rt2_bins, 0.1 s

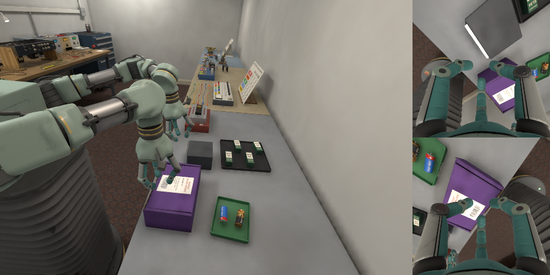R 544 -70 172, 9 -1 -100, -99 6 -9, 36, tips 0 -26 147, 22 13 146, -22 13 147. L 559 206 154, 21 -1 -98, 98 -5 21, 36, tips 0 26 147, 23 -13 146, -23 -13 147. Base. Camera 664 -475 576, 1 85 -53, 100 4 7

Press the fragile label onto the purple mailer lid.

0 127 120 132 128 128 129 190 128 128 128 128 128 128 128 128 128 128 128 128 128 128 128 190 128 128 128 128 128 128 128 128 128 128 128 128
